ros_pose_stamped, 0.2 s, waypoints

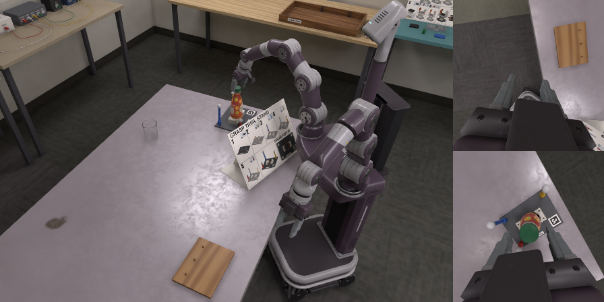R 285 -633 235, 13 -26 -96, -90 -44 0, 68. L 444 378 313, 30 16 -94, 45 -89 0, 50. Base. Camera 867 1044 1341, -22 -71 -67, -96 29 1
right_pose: {position: {x: 0.2854, y: -0.6327, z: 0.2347}, orientation: {x: 0.840, y: -0.521, z: 0.125, w: 0.079}}
right_gripper: {position: 0.0681}
left_pose: {position: {x: 0.4440, y: 0.3781, z: 0.3125}, orientation: {x: -0.959, y: -0.226, z: -0.166, w: 0.042}}
left_gripper: {position: 0.0505}
base: {forward: 0.0000, left: 0.0000, turn_left: 0.000}

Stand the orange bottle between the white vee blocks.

right_pose: {position: {x: 0.2785, y: -0.6187, z: 0.2718}, orientation: {x: 0.840, y: -0.521, z: 0.126, w: 0.083}}
left_pose: {position: {x: 0.4436, y: 0.3789, z: 0.3125}, orientation: {x: -0.959, y: -0.226, z: -0.167, w: 0.042}}
base: {forward: 0.0001, left: 0.0000, turn_left: 0.000}
